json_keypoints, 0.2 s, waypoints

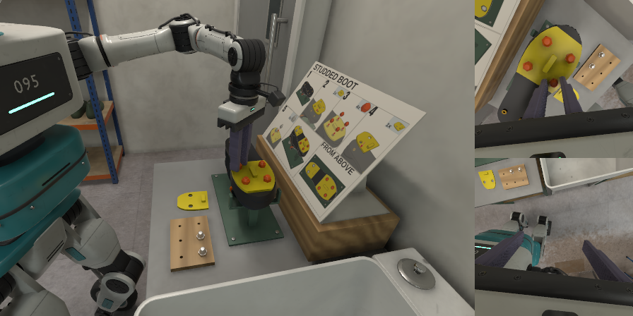R 236 -229 446, 0 0 -100, 0 -100 0, 128. L 512 148 177, 0 0 -100, -45 -89 0, 27. Base. Camera 549 -387 536, -7 84 -54, 99 12 6
{"right": {"points": [235.7, -229.4, 566.3, 235.7, -155.3, 446.4, 235.6, -303.3, 446.3]}, "left": {"points": [511.5, 147.7, 296.6, 501.0, 126.6, 176.7, 522.2, 168.5, 176.6]}, "base": [0.0, 0.0, 0.000]}

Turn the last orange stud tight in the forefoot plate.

{"right": {"points": [235.6, -229.3, 566.6, 235.6, -155.3, 446.6, 235.5, -303.3, 446.6]}, "left": {"points": [511.5, 147.7, 298.6, 500.1, 124.2, 178.7, 523.1, 170.8, 178.6]}}
